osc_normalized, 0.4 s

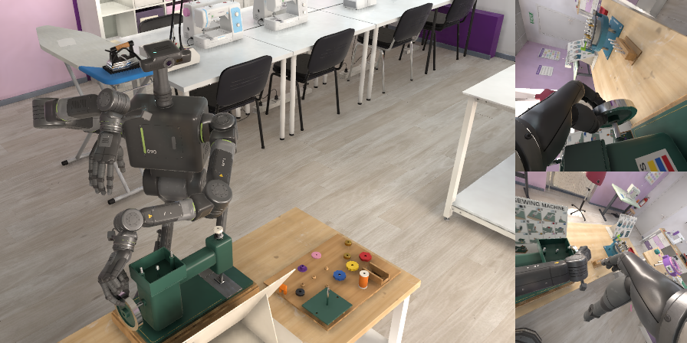R 505 9 460, 0 0 -100, 100 0 0, 96, tips 15 -12 123, 21 106 124, 4 106 125, -13 107 122, -28 104 102. L 711 71 195, 35 43 -83, -83 55 -7, 0, tips 13 -37 123, 24 -52 125, 6 -52 126, -10 -43 56, -22 -42 51. Base. Camera 1722 621 1280, -84 -14 -52, -16 99 -1

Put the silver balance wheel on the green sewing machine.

[0.003, -0.004, -0.001, 0.000, 0.000, 0.000, -1.00, 0.000, 0.000, 0.000, 0.000, 0.000, 0.000, 0.000, 0.000, 0.000, 0.000, 0.000, 0.000, 0.000, 0.000, 0.000, -0.058, -0.011, -0.028, 0.268, -0.215, 0.001, 1.00, 0.000, 0.000, 0.000, 0.001, -0.011, 0.006, 0.000, 0.000, 0.000, 0.000, 0.000, 0.000, 0.000, 0.000, 0.000, 0.001, -0.001, -0.001]
